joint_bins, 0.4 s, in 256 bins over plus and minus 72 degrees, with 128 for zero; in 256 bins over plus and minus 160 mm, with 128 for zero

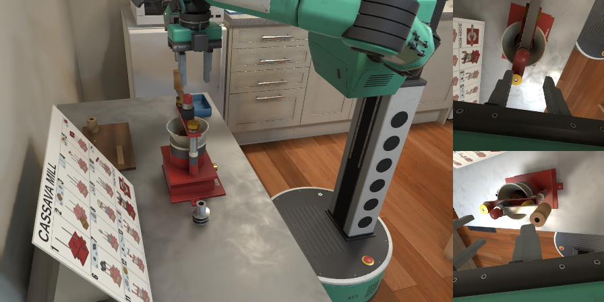R joints 95 13 -76 77 -78 82 -115, 632 87 320, -1 43 -90, 3 -90 -43, 0. L joints 116 40 -105 92 110 -91 -33, 616 219 314, -1 0 -100, -99 -12 1, 46. Torso joints 591. Camera 772 1031 655, -24 -80 -55, -97 26 5

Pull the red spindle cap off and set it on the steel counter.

128 128 128 128 128 128 128 0 125 125 128 126 126 130 121 106 128
